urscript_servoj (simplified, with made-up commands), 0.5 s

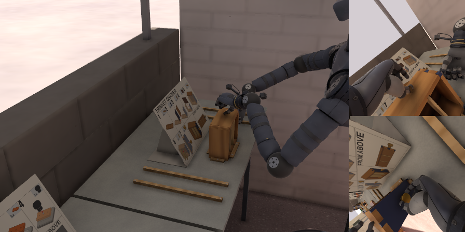R joints 52 51 -80 83 129 -38 74, 542 -132 87, 0 100 -1, 34 -1 -94, 15, tips 17 27 124, 16 68 126, 7 45 69, -10 41 63, -21 40 56. L joints 32 20 -46 114 14 -56 26, 552 -29 193, 42 -29 -86, -71 49 -51, 10, tips 15 -29 124, 15 -64 125, 6 -44 74, -10 -40 66, -21 -39 59. Torso joints 777. Base. Camera 174 1501 946, 34 -83 -45, -93 -37 -3
right: servoj([0.9086, 0.8966, -1.3915, 1.4557, 2.2585, -0.6684, 1.2872])
right: rq_move(216)
right: set_thumb([0.017, 0.027, 0.124])
right: set_index([0.016, 0.068, 0.126])
right: set_middle([0.007, 0.045, 0.069])
right: set_ring([-0.010, 0.041, 0.063])
right: set_little([-0.021, 0.040, 0.056])
left: servoj([0.5588, 0.3471, -0.8052, 1.9822, 0.2372, -0.9706, 0.4601])
left: rq_move(229)
left: set_thumb([0.015, -0.029, 0.124])
left: set_index([0.015, -0.064, 0.125])
left: set_middle([0.006, -0.044, 0.074])
left: set_ring([-0.010, -0.040, 0.066])
left: set_little([-0.021, -0.039, 0.059])
set_torso([0.777])
set_base([0.000, 0.000, 0.0000])

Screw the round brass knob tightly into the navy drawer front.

right: servoj([0.9095, 0.8949, -1.3948, 1.4540, 2.2580, -0.6726, 1.2905])
right: rq_move(199)
right: set_thumb([0.016, 0.022, 0.124])
right: set_index([0.015, 0.071, 0.126])
right: set_middle([0.007, 0.044, 0.073])
right: set_ring([-0.010, 0.041, 0.065])
right: set_little([-0.021, 0.040, 0.058])
left: servoj([0.5519, 0.3469, -0.8096, 1.9674, 0.2313, -0.9576, 0.4579])
left: rq_move(194)
left: set_thumb([0.014, -0.017, 0.126])
left: set_index([0.015, -0.065, 0.125])
left: set_middle([0.006, -0.043, 0.074])
left: set_little([-0.021, -0.039, 0.060])
set_base([0.000, 0.000, -0.0005])
